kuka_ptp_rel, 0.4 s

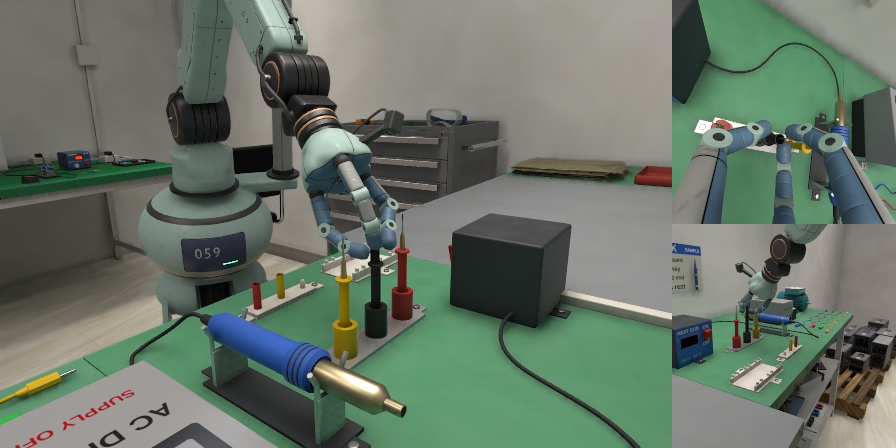R joints -11 26 100 -7 1 87, 637 130 127, 66 15 -74, 30 -95 8, 17, tips 0 -24 147, 10 5 147, -12 7 147. Torso joints 211. Base. Camera 1110 -83 288, -91 33 -26, 35 94 -3

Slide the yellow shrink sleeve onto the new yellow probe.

GRIP(31.1)
SET_thumb({thumb_x 0.0, thumb_y 7.7, thumb_z 0.0})
SET_middle({middle_x 0.9, middle_y -0.4, middle_z -0.1})
